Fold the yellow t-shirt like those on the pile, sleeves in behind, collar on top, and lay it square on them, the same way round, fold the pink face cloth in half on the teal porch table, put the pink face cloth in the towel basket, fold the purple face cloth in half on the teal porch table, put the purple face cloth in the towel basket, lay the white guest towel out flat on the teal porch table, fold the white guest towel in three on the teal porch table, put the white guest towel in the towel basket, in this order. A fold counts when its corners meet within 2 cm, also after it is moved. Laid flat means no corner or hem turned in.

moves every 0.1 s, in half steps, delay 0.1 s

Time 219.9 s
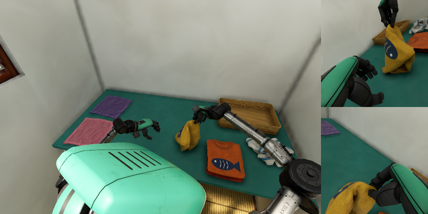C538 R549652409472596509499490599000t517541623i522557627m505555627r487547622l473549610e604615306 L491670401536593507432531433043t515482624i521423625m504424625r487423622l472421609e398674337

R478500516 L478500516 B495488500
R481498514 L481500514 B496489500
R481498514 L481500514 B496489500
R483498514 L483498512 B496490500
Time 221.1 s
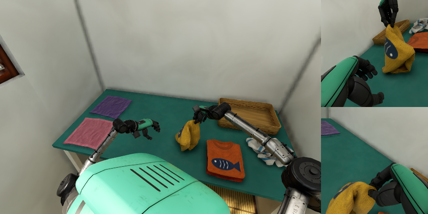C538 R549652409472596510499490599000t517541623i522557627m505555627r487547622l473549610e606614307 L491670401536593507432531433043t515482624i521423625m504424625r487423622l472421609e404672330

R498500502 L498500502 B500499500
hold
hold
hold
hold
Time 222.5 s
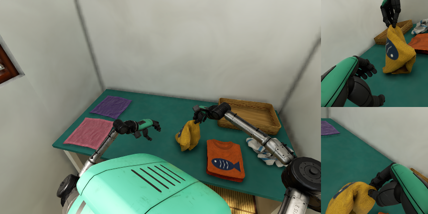C538 R549652409472596510499490599000t517541623i522557627m505555627r487547622l473549610e606614307 L492669400539592506439531427070t515495624i521411625m504410625r487410622l472408608e404673329

L513496489489476491500t500518499i500483499m500483500r500483500l500488494
L515496485489472489500t501514499i500487499m500486500r500489500l500489495
L517494486489472489500r500492500
L517494486487472489500r500496500
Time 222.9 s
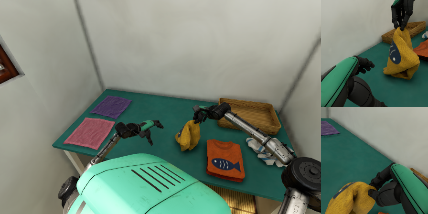C538 R549652409472596510499490599000t517541623i522557627m505555627r487547622l473549610e606614307 L495668398544589507455529415096t515512623i521395624m504395625r487396622l472397603e406675328

L517496486487472489500t500501500i500499500
L515496487487472489500
L515496487487470489500
L517494486487470489500
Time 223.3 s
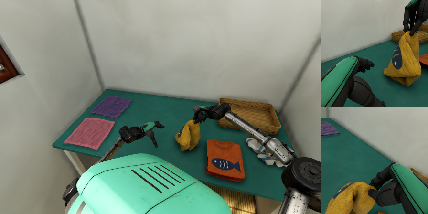C538 R549652409472596510499490599000t517541623i522557627m505555627r487547622l473549610e606614307 L499667395550586509477523405096t515513623i521394624m504394625r487393622l472396602e410679328

L517496486487472489500
L517496488487472489500
L517498488487472489500
L517498488487472489500
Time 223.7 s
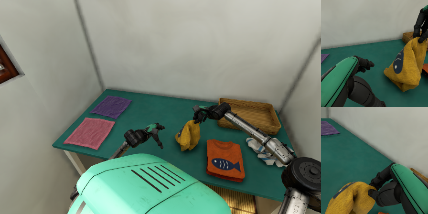C538 R549652409472596510499490599000t517541623i522557627m505555627r487547622l473549610e606614307 L503667393555582512500514401096t515512623i521394624m504394625r487393622l472396602e416683329

L517498488487472489500
L517496488487472489500
L517496488491472487500
L519498486495472486500
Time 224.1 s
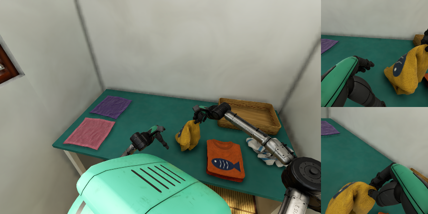C538 R549652409472596510499490599000t517541623i522557627m505555627r487547622l473549610e606614307 L507666390560578517522505403096t515512623i521394624m504394625r487393622l472396602e424686331

L522500484497470484500
L522500484499470484500
L522500484499472484500
L522500484499472484500
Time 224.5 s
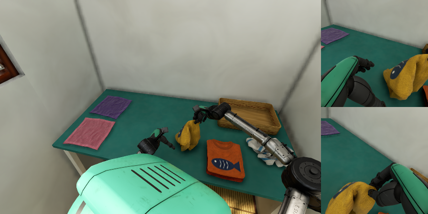C538 R549652409472596510499490599000t517541623i522557627m505555627r487547622l473549610e606614307 L511665388564571530543500410096t515512623i521394624m504394625r487394622l472396602e433691329

L521500486501470484500e536510497
L521500486501470484500
L521500486499472484500
L523500486499472484500
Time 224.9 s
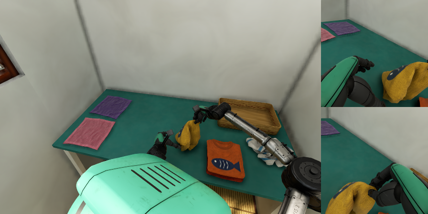C538 R549652409472596510499490599000t517541623i522557627m505555627r487547622l473549610e606614307 L516665385564563545562494421096t515512623i521394624m504394625r487394622l472396602e441693328

L523500486501472484500
L523500486501472484500
L519500488501474486500
L517500491499478488500
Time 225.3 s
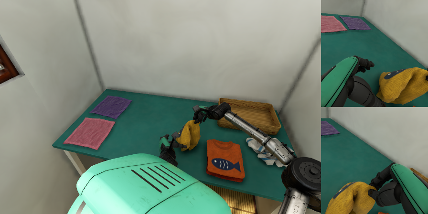C538 R549652409472596510499490599000t517541623i522557627m505555627r487547622l473549610e606614307 L521665383559554560577486437096t515512623i521394624m504394625r487394622l472396602e451695326

L513500493499484490500e526500500
L509500495501490494500
L504500496500494498500
hold
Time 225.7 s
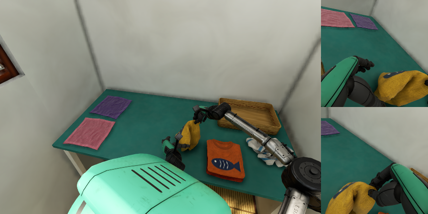C538 R549652409472596509499490599000t517541623i522557627m505555627r487547622l473549610e606615307 L522665382556552564580483443096t515512623i521394624m504394625r487394622l472396602e456695326

hold
hold
L504504504
L507508511
L513512515
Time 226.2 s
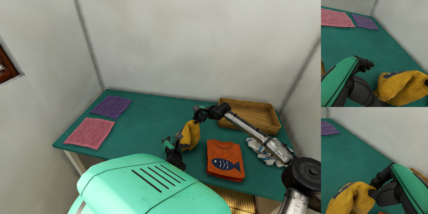C538 R549652409472596510499490599000t517541623i522557627m505555627r487547622l473549610e606615307 L523666383556552564580483443096t515512623i521394624m504394625r487394622l472396602e456695326

L518514520
L522518524
L526520528
L527522531
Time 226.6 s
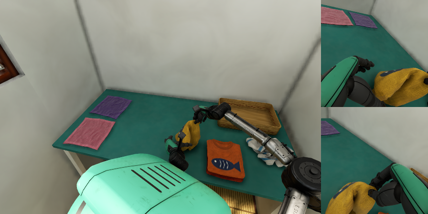C538 R549652409472596510499490599000t517541623i522557627m505555627r487547622l473549610e606615307 L527669388556552564580483443096t515512623i521394624m504394625r487394622l472396602e458694326

L525522530
L522520526e505494509
L518516522
L515510515
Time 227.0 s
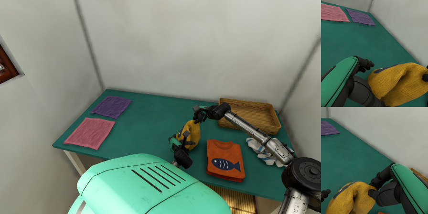C538 R549652409472596510499490599000t517541623i522557627m505555627r487547622l473549610e606614307 L532674394556552564580483443096t515512623i521394624m504394625r487394622l472396602e460693328

L511508511
hold
hold
Lt500495501i500503501m500503500r500502500l500502501
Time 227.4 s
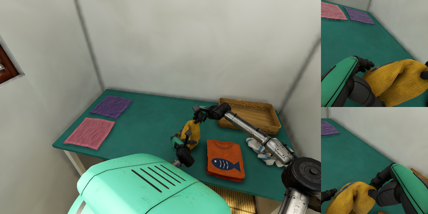C538 R549652409472596510499490599000t517541623i522557627m505555627r487547622l473549610e606614307 L534675396556552564580483443096t515512623i521394624m504394625r487394622l472396602e461693328

Lt500490501i500508501m500509500r500508500l500506503
L500500500t500486501i500511501m500512500r500511500l500508504
Lt500488501i500513500m500512500r500511500
Li500505500m500505500r500509500l500506503
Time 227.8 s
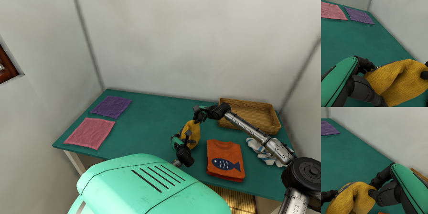C538 R549652409472596510499490599000t517541623i522557627m505555627r487547622l473549610e606614307 L534675396556552564580483443082t515502624i521404625m504404625r487403622l472402605e461693328

Li500504500m500505500r500504500l500505503
Lt500503498i500501500m500501500r500504500l500505502
Lt500496501i500510500m500506500r500508500l500509502
Lt500500499i500501500m500501500r500501500l500502501
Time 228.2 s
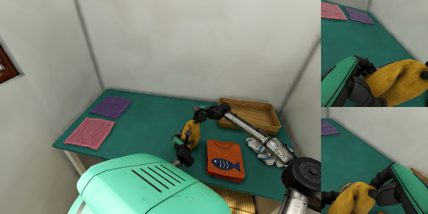C538 R549652409472596510499490599000t517541623i522557627m505555627r487547622l473549610e606614307 L534675396556552564580483443072t515497625i521410625m504409625r487410622l473411609e461693328

Lt500493500i500503500m500502500r500502500l500499499
Lt500483499i500506500m500504500r500502500l500499499
Lt499500500i500506500m500505500r500505500l500500499
Lt500499500i500509500m500510500r500510500l499505499
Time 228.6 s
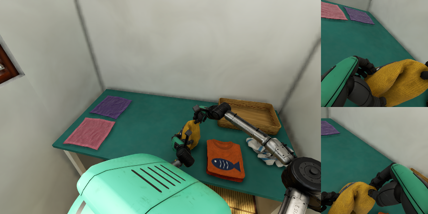C538 R549652409472596510499490599000t517541623i522557627m505555627r487547622l473549610e606614307 L534675396556552564580483443053t515485625i521419626m504415625r487415622l474417611e461693328

Lt500498500i500505500m500511500r500506500l499504498
Li500505500m500505500r500505499l499504498
Lt500497500i500503500m500504500r500504499l500500499
Lt500496500r500503500l500502500
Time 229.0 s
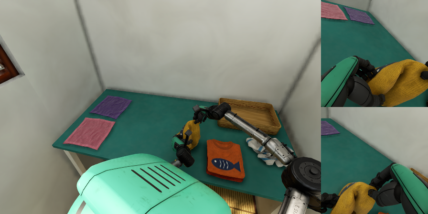C538 R549652409472596510499490599000t517541623i522557627m505555627r487547622l473549610e606614307 L534675396556552564580483443045t515484625i521424626m504424625r487423622l473421609e461693328

Lt500490498i500506499m500503499r500506500l500506500
Lt501477495i500512498m500507499r500506500l500508500
Lt502475493i500514497m500508498r500507500l500507500
Lt502480494i500512497m500509498r500506500l500506500
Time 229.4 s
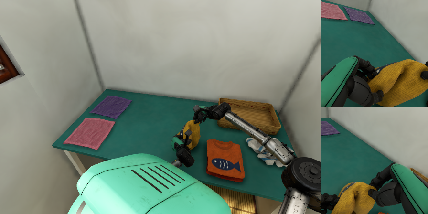C538 R549652409472596510499490599000t517541623i522557627m505555627r487547622l473549610e606614307 L534675396556552564580483443022t516469622i521434624m504429624r487429621l473428609e461693328

Lt503476490i499516495m500511498r500506500l500506500
Lt502478490i499516495m500511498r500506500l500506500
Lt502479489i499517494m500509498r500505500l500505500
Lt502478488i500519493m501509497r500506500l500505500
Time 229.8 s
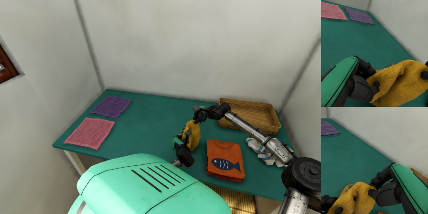C538 R549652409472596510499490599000t517541623i522557627m505555627r487547622l473549610e606614307 L534675396556552564580483443001t517456619i520439624m504439623r487438622l472436609e461693328

Lt503477487i500520492m501509497r500505500l500505500
Lt503476487i500521492m501510497r500504500l500504500
Lt502475486i499521492m500510497r500503500l500503500
Lt502474485i498522491m500511496r500503500l500503500
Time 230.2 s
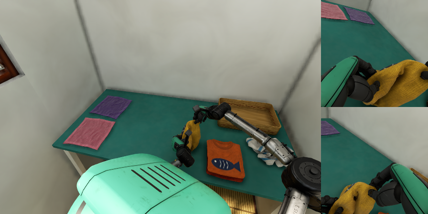C538 R549652409472596510499490599000t517541623i522557627m505555627r487547622l473549610e606614307 L534675396556552564580483443001t518456620i523441624m504440624r487442622l472441609e461693328

Lt502473485i496522491r500503500l500503500
Lt502472484m501512495r500503500l500503500
Li497523490r500503500
Lt504472484l500502500
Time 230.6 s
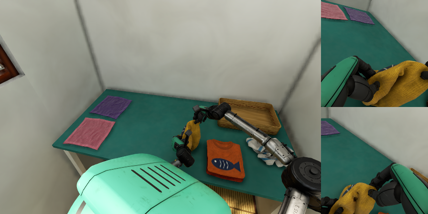C538 R549652409472596510499490599000t517541623i522557627m505555627r487547622l473549610e606614307 L534675396556552564580483443000t516456620i516441625m504442624r487446622l472444609e461693328

Lt504471484i503524490m500512496
L498498500500504500500m500512495r500502499
R500498500 L496496502500506502500t502470483i500525489l500501500
L492492503500510504500t503469482i500526488m501513494r501503500l500502500
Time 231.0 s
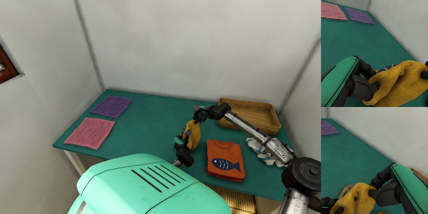C538 R549652409472596510499490599000t517541623i522557627m505555627r487547622l473549610e606614307 L534675396558553562579483441000t518456621i520442626m504443625r487448622l472446609e460693328

L488488505499512506500
R500498500 L483486507497516508500
R500496500 L481484506497522508500m501513494e466490521
L481482508497524510500t503468481e457484526
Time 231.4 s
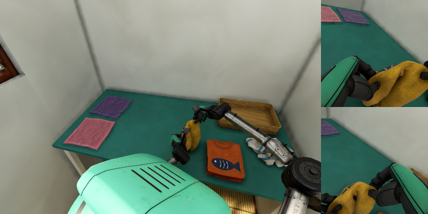C538 R549652409472596510499490599000t517541623i522557627m505555627r487547622l473549610e606614307 L532673397561556556574486434000t518456621i520442626m504443625r488449622l472448609e454692331

R500496500 L481480510497524510500e464484523
R500494500 L481478510497524510500m501513494r500501499l500501500e470486517
L483480509499524510500i500527488e472488516
R500494500 L483480509499522510500
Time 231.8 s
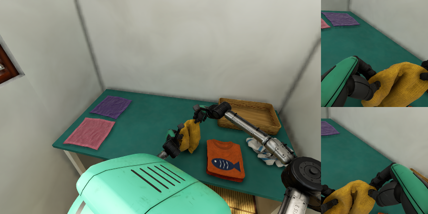C538 R549651410472596510499490599000t517541623i522557627m505555627r487547622l473549610e606614307 L528669399566562543561489422000t518456621i520441626m504443626r488450622l472448609e447689335

R500494500 L483480509497522510500r500501500
R500492498 L483478509497524510500m501514494e474478522
R500494498 L485478509497524510500t502467480r500502500e470474525
R500494500 L485478509499522512500i499527487e474474524
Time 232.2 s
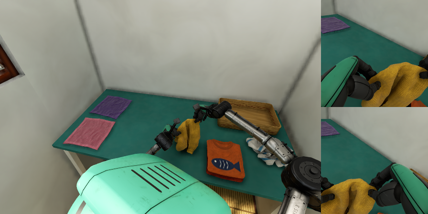C538 R549650409472596510499490599000t517541623i522557627m505555627r487547622l473549610e606614307 L524665400567568530548492412000t519457622i520442626m505444626r488450622l472449609e442685339

R500494500 L487478511501522512500l501501500
R500492498 L489478511501522512500
R502490498 L489478511501522512500t502466480
R502490500 L489476513503522512500
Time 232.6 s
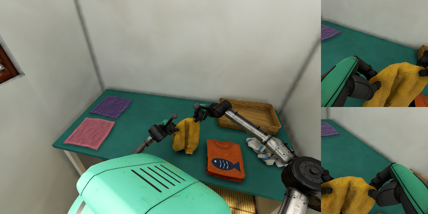C538 R549649409472596509499490599000t517541623i522557627m505555627r487547622l473549610e606613307 L522661402565574519533496406000t519457622i521442626m505444626r488451622l473450609e438680343

R500490500 L489476515503522512500
R500490498 L491474515503522512500m500514493
R500490498 L491474515503522512500r500501500
R502490498 L492474517503522512500
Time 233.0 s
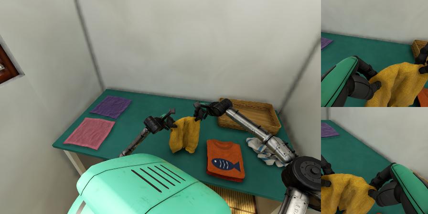C538 R549647409472596510499490599000t517541623i522557627m505555627r487547622l473549610e606613307 L519656405560579510517500401000t520457622i521442626m506444626r488451622l473450609e437675347

R502490500 L494474518503522512500
R502490500 L495474516503522512500
R500490498 L497476514503522514500
R500488498 L497476514505520514500
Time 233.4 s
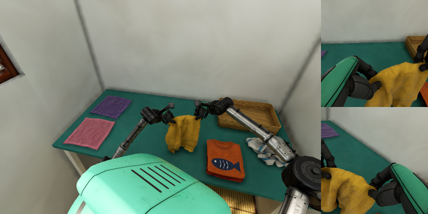C538 R549645409472596510499490599000t517541623i522557627m505555627r487547622l473549610e606612307 L518651408553585502500503400000t520457622i521442626m506444626r488452622l473450609e437668352

R500486498 L499476514505520512500
R500486500 L499474514505522511500
R500484500 L501472512507522511500
R502484498 L501470512507522511500
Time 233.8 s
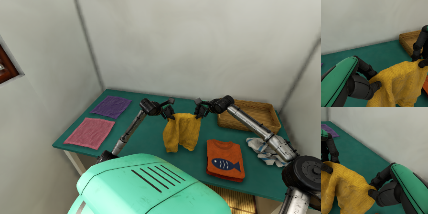C538 R550642409472596509499490599000t517541623i522557627m505555627r487547622l473549610e605611307 L517646411544590498484505401000t520457622i521442626m506444626r488452622l473450609e438662355

R502484498 L501470512507522511500
R502484498 L501472512509522509500
R502482500 L503472512509522509500
R502484500 L503474510507520509500
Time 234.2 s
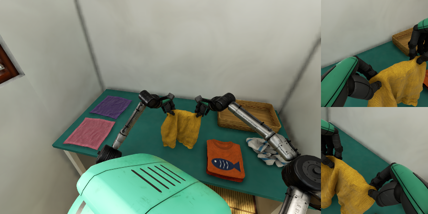C538 R550639409472596510499490599000t517541623i522557627m505555627r487547622l473549610e605611307 L517641414537593496467509406000t520457622i521442626m506445626r488452622l473450609e440656358

R500486498 L503478508507516509500
R500488498 L501484506505514507500
R500490498 L501486506504510504500
R500494500 L500492504502506504500
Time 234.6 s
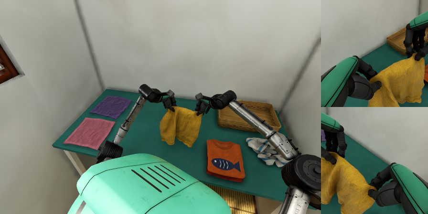C538 R550636409472596510499490599000t517541623i522557627m505555627r487547622l473549610e605610307 L517637416531595496456511411000t520457622i521442626m506445626r488452622l473450609e442652360

L500496500502502502500
hold
hold
hold
